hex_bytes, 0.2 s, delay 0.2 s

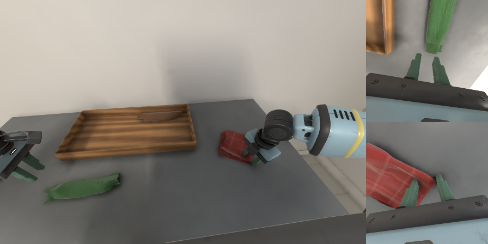R 270 497 296, -4 100 7, 43 8 -90, 39. L -447 400 190, 0 100 0, 11 0 -99, 26. Base. Head -7 45. Camera 511, 0 70 71, 100 0 0

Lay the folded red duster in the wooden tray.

8037D07F98017F87EDB6A800800800800800800C42800800800800800
